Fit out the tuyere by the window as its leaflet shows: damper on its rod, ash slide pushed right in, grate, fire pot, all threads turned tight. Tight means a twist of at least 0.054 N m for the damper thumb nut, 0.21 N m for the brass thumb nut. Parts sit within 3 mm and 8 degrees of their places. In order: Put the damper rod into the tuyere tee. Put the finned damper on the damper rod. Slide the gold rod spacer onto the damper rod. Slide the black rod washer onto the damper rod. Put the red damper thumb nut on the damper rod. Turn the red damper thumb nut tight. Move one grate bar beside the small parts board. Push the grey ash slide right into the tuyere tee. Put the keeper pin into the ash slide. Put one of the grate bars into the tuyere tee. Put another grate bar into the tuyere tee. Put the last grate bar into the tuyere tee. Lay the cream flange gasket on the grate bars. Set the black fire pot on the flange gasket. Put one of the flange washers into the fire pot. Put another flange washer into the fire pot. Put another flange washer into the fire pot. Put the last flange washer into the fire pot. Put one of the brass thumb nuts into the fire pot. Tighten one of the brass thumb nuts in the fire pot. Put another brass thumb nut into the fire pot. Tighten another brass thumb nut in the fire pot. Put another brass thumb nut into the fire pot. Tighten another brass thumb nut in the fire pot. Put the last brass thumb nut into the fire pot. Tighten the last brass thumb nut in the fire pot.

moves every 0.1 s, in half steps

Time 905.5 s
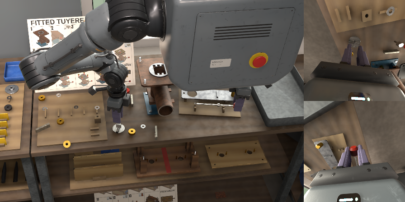C543 R590793551500600500496500400024e658690558 L478804541502600499522500598020e427706493

L500526500
L502538500
L502540500502502500500
L500532500
L500522500
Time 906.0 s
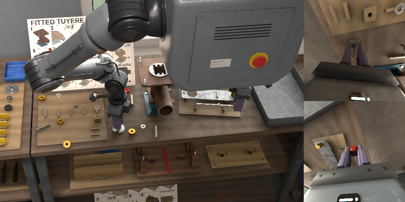C543 R591793551500600500496500400024e658690558 L478813541502600500523500597020e429708493

hold
L500502500
hold
L500500500500500502480
hold
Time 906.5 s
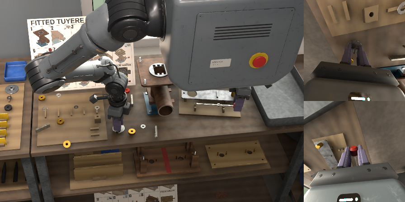C543 R590793551500600500496500400024e658690558 L478814541501600500523500597020e430709493

hold
hold
hold
hold
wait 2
R501500508506498498500 L500484500
